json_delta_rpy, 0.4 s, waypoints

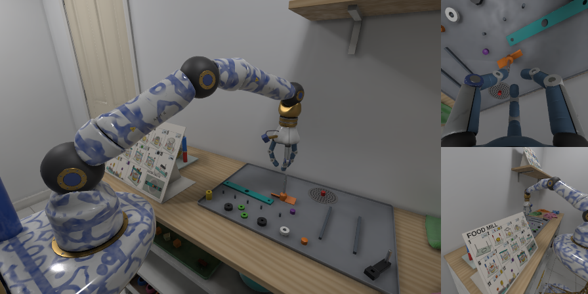R 607 -270 150, 0 0 -100, 86 52 0, 26, tips 0 -21 147, 18 11 147, -18 10 147. Base. Camera -93 -483 504, 76 53 -38, 57 -82 0

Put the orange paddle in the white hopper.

{"arm": {"position": {"x": 0.7, "y": -23.6, "z": -5.3}, "rotation": {"roll": -0.4, "pitch": -0.2, "yaw": -0.1}, "thumb": {"thumb_x": 0.0, "thumb_y": -0.2, "thumb_z": -0.2}, "index": {"index_x": 0.1, "index_y": -0.4, "index_z": -0.6}, "middle": {"middle_x": -0.2, "middle_y": 0.2, "middle_z": -0.3}}, "base": {"forward": 0.0, "left": 0.1, "turn_left": 0.0}}
